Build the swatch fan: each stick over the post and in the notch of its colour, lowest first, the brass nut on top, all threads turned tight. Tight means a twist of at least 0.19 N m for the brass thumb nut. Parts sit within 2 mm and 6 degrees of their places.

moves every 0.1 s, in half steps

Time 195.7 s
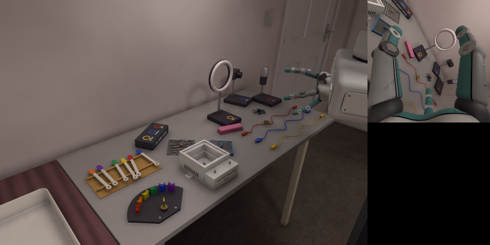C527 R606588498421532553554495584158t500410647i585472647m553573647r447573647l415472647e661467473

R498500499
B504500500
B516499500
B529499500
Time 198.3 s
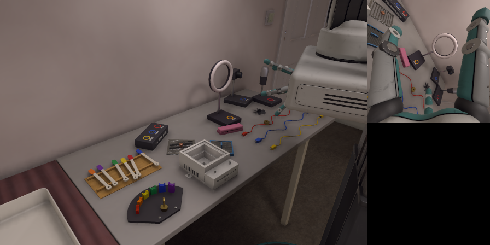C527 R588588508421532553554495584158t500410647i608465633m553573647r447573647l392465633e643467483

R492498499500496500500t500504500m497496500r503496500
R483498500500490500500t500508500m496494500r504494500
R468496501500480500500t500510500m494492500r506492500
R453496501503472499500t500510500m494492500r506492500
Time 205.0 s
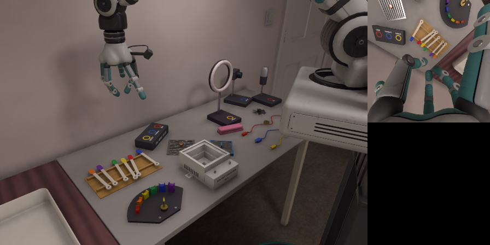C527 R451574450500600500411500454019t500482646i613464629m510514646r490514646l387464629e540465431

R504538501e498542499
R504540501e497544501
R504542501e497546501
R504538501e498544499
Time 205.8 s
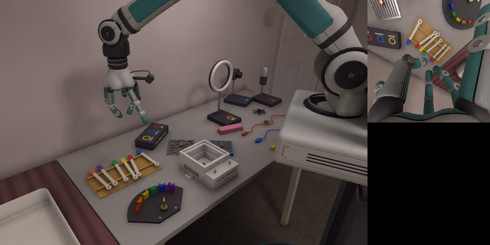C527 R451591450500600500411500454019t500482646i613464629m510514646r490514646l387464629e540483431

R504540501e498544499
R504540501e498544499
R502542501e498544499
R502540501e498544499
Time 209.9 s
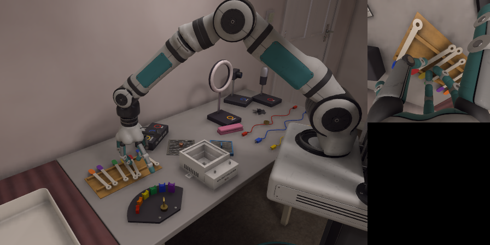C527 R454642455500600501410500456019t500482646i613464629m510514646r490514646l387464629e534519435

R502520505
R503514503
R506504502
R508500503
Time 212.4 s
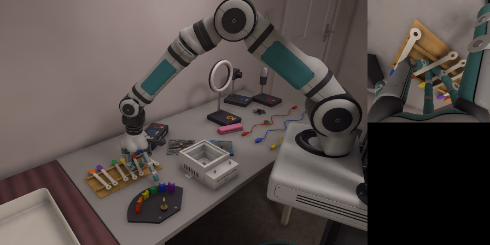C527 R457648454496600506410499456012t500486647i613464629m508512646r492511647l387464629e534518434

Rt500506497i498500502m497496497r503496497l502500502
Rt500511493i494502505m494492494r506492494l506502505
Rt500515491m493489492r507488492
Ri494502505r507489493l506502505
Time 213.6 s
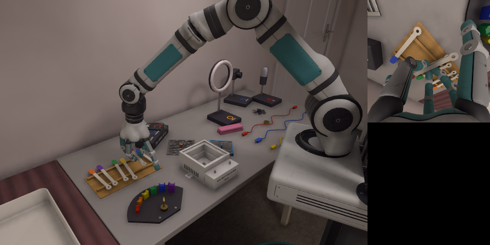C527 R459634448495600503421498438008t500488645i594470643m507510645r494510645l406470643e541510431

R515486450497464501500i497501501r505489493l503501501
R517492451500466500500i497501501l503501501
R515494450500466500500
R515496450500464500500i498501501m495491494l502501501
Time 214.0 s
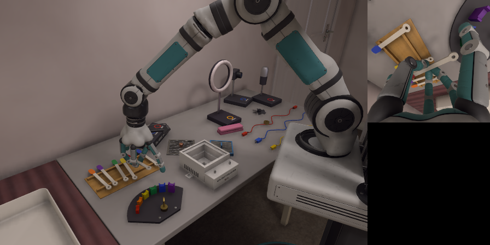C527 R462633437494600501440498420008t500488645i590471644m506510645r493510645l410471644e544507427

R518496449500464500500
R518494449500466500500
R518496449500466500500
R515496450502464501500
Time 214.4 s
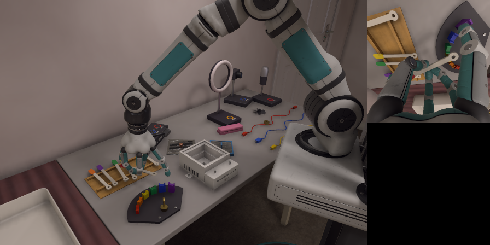C527 R465632427494600500461498408008t500488645i589471645m506510645r493510645l411471645e546504422

R515496450502464501500
R516496448500464500500
R518496449500466500500
R517494451502466501500
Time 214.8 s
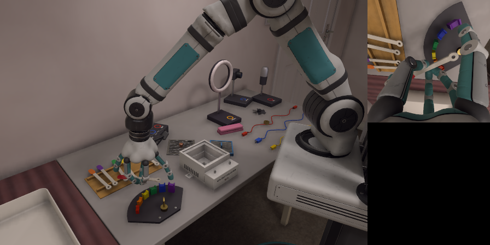C527 R468632414494600500490500400008t500488645i589471645m506510645r493510645l411471645e549502417

R516494448502466501500
R517496446500468500500
R517496446500474500500
R515496457500484500500
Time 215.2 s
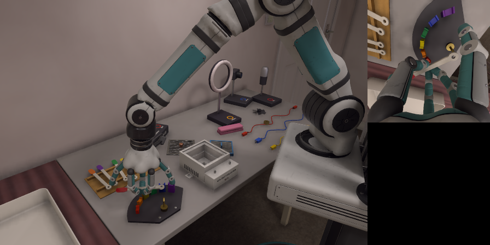C527 R471631403494600500512501401008t500488645i589471645m506510645r493510645l411471645e551501413

R512496472
R506498489
R503498497
hold
hold
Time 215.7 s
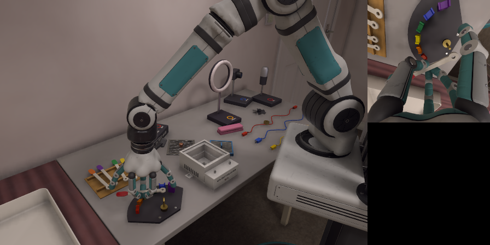C527 R472631400494600500513500401008t500488645i589471645m506510645r493510645l411471645e552501411

hold
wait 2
R504508501501498504500
R506518502499498508500
R506524502499498508500m496491495r504488493
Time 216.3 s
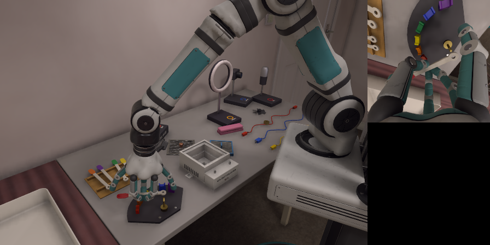C527 R473634400491600499514501401008t500488645i589471645m506510645r493510645l411471645e552501411

R505526504499498508500
R504524501
R504516501
R502508501
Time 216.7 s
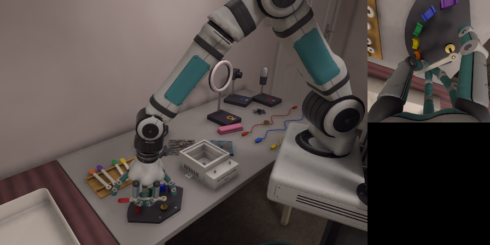C527 R473639400488599499515501401008t500488645i589471645m507510645r493509645l411471645e550502411

hold
hold
R502498501
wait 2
R502506501
R502514501
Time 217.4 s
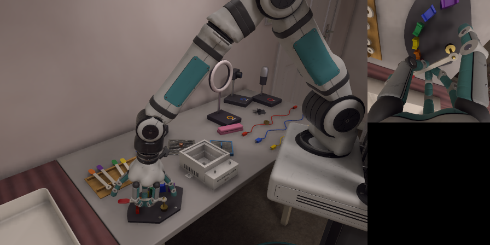C527 R473639400488599499515501401008t500488645i589471645m507510645r493509645l411471645e549503411

R502524501
R502528501t500510494m497493496r503491495
R504526501t500504498m499498499r501497499
R504516501t500499500m500501500r500501500
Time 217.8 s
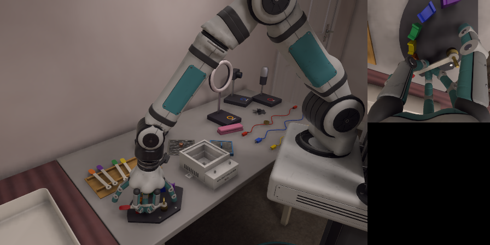C527 R473645400488599499515501401008t500488646i590471645m507510645r493510645l411471645e546505411

hold
R504508501m501501500r499501500
R504506501499500504500t500500499
Rt500497499m502502499r498502499
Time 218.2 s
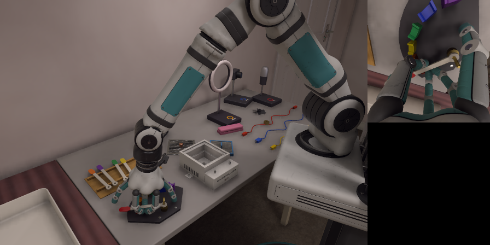C527 R473646400489599500515502401012t500486646i591471644m508512646r492512646l411471645e545506410

Rm502502499r498502499
Ri498500501m501502500
Rm500501500r499501500
hold
Rt500501500i497500501
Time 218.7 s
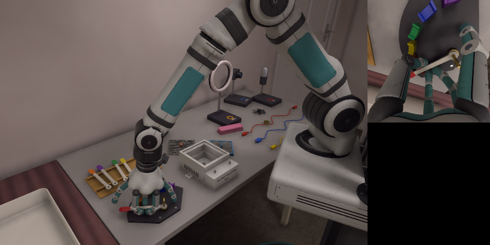C527 R473646400489599500515502401017t500483645i591471644m509514645r490513645l411471645e545506410

R506496502
R504484501
R498462506497504503500i498500501
R492446510497510501500t500498502i524492485m502501502r499502502l477492484
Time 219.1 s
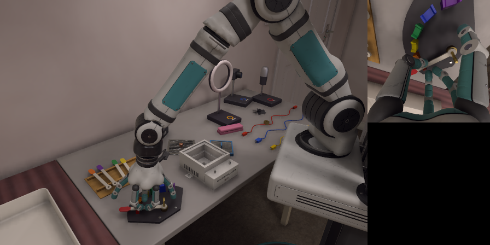C527 R472641401488599499513501401016t500484645i588471645m509514645r490513645l410471645e547504411

R474450520498520499500t500499501m502500501r499501501l477492485
R457468532497530497500t500504498i517495489m499497498r502497498l484494489
R448488539497534497500t500499500i508497493m500500501r500500501l492497493
R447500541497534497500
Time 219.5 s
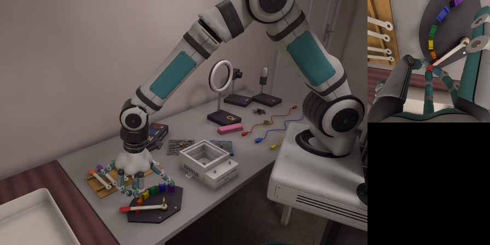C527 R464635407490600500494499400015t500485645i610464632m509513645r491513645l390464632e546505414

R447504541498534495500t500497502i503499497m501502502r499502502
R448504539498534495500
R448506539499534497500
R450506540499534497500
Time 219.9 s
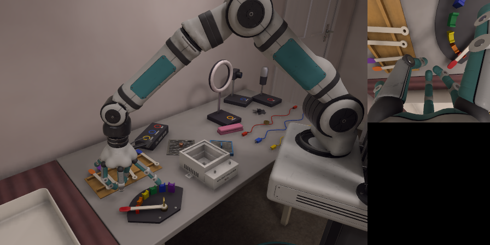C527 R451637417494600500465498406019t500482647i612463629m510515647r490514647l387463629e537512417

R449504542499534496500
R447504541499534496500
R447506541499534497500
R448506539499534497500
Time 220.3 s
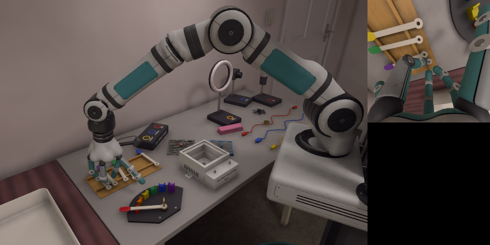C527 R439639425498600500442499419019t500482647i613463629m510515647r490514647l387463629e529523421

R450504540499530497500
R453504537501524498500
R465504528501514498500
R478502520
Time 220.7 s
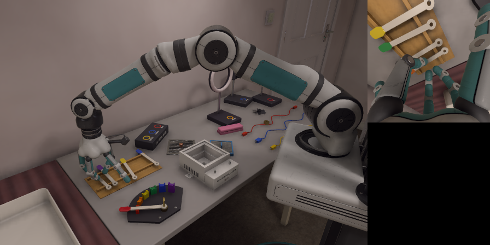C527 R429640432501600500430500428019t500482647i613463629m510515647r490514647l387463629e522534425

R490498509
hold
hold
R502498501
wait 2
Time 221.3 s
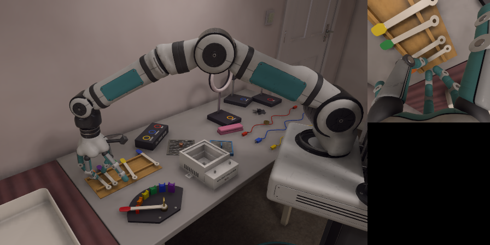C527 R428640433500600500430500428019t500482647i613463629m510515647r490514647l387463629e521536425

hold
R502506501
R502514501499502502500
R502524501
R502526501t500502500m499498500r501498500
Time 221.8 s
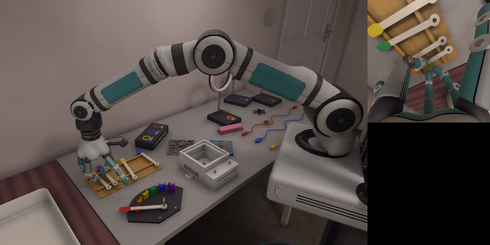C527 R428643433500600500430500429019t500482647i613463629m510515647r490514647l387463629e521537425

R502522501t500505500m497495500r503495500
R502514501t500505500
R502506501m498497499r502498499
R502500501t500505497i499501501m497496497r503496497l501501501
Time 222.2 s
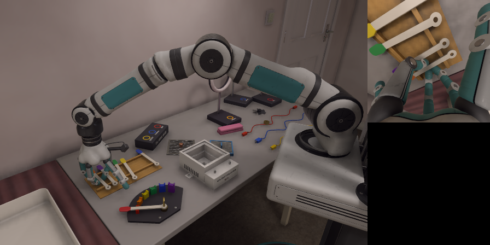C527 R428647433500600500430500429011t500486647i613463629m508511647r492511647l387463629e520539425

Rt500511493i496502504m494492494r506492494l504502504
Rt500516490i494502505m492488492r508488492l506502505
Rt500514491i494502505l506502505
Ri494502505l506502505
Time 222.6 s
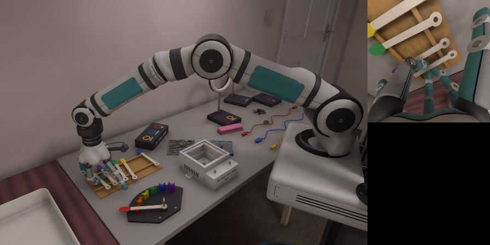C527 R428648433500600500430500429008t500488645i609465633m507510646r493510646l391465632e520539425

Ri494502505l506502505
Ri494502504l506502504
R502492501i494502504r506489493l506502504
R502484501i493502504m494489493l506502504
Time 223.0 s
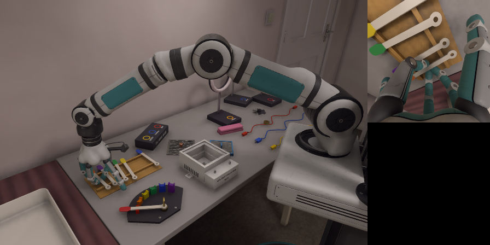C527 R428647433500600500430500429007t500488645i601468639m506510646r494510646l399467638e520539425

R504466499500498500500i493502504l507502504
R508446496500496500500i493502504l507502504
R524440487500490500500i494502503l507502504
R552446472500480500500i494502503l506502503
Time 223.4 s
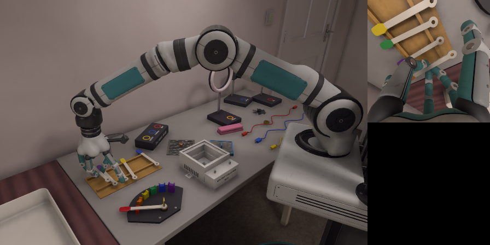C527 R430638432500600500433500426007t500488645i593470643m507510646r493510646l407470643e523532425

R572462457500472500500
R583478451500470500500
R586490449501472498500
R586494449501472498500
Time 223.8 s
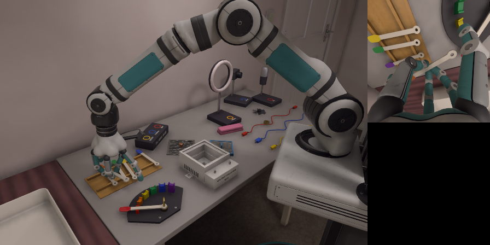C527 R445632423499600500448500415007t500488645i589471645m507510646r493510646l410471645e534516420

R586494449501472498500
R587492450500472500500
R580492452498474499500
R569494461499480497500
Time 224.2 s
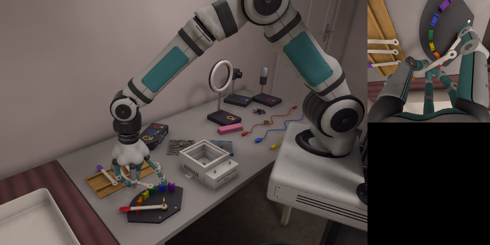C527 R465631410499600500469500405007t500488645i589471645m507510646r493510646l411471645e545505415

R552496472501488498500
R534496480
R519496490t500514491m495489493r505488493
R510498497498500499500
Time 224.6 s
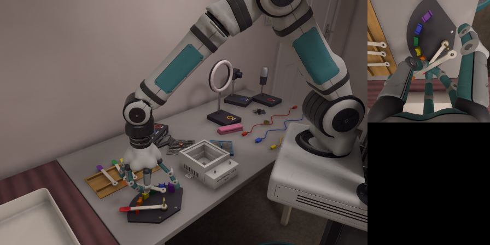C527 R473631406500600501474501403007t500488645i589471645m507510646r493510646l411471645e550501413

hold
hold
hold
hold
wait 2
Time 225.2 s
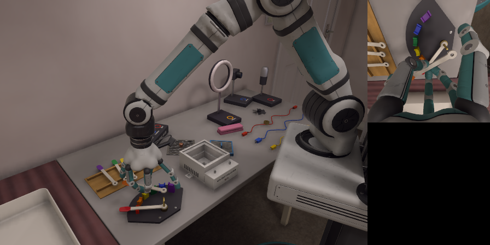C527 R473631405500600500474500403007t500488645i589471645m507510646r493510646l411471645e550501413

R502508501499500502500
R501520503499500504500
R501526503499500504500
R501526503499498504500
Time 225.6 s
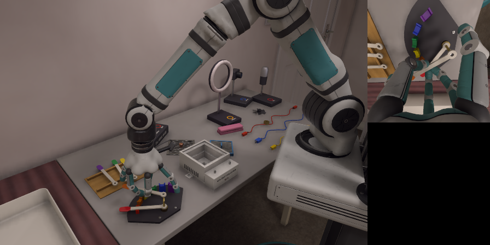C527 R473636406498600499474499403007t500488645i589471645m507510646r493510646l411471645e549503413

R504522501
R504516501
R502510501
hold
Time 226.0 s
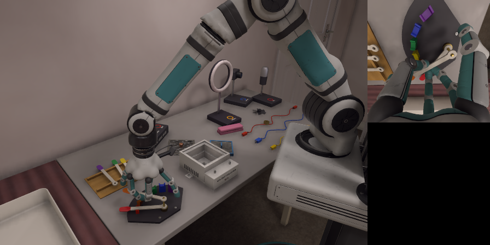C527 R473639406497600499475498403007t500488645i589471645m507510646r493510646l411471645e547504413

hold
Rm496488493r504488493
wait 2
R502506501
R504516501497500501500
